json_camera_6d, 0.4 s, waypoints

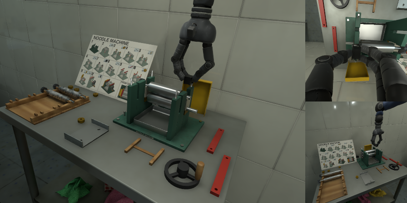R 127 -90 637, -9 90 42, -85 -29 43, 18, tips 0 -21 176, 15 20 178, -15 19 178. Camera 1193, 8 -91 -42
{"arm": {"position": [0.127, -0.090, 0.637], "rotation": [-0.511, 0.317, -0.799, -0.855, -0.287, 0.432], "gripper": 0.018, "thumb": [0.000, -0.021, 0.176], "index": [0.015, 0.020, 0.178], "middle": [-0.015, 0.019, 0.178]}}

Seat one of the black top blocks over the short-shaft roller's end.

{"arm": {"position": [0.125, -0.077, 0.644], "rotation": [-0.511, 0.321, -0.797, -0.855, -0.283, 0.434], "gripper": 0.003, "thumb": [0.000, -0.004, 0.170], "index": [0.015, 0.007, 0.173], "middle": [-0.015, 0.005, 0.173]}}
